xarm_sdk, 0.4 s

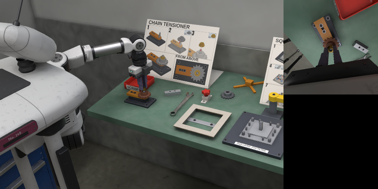R 769 140 91, 0 1 -100, 100 -4 0, 16. Base. Camera -322 -1034 1000, 58 63 -51, 68 -72 -12
arm.set_servo_cartesian([768.9, 139.7, 91.2, 179.9, -0.4, 87.9])
arm.set_gripper_position(124)
base.move(0.0, 0.0, 0.0)

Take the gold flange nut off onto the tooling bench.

arm.set_servo_cartesian([762.2, 137.7, 111.3, 179.9, -0.4, 80.8])
arm.set_gripper_position(0)
base.move(-0.1, 0.0, 0.0)
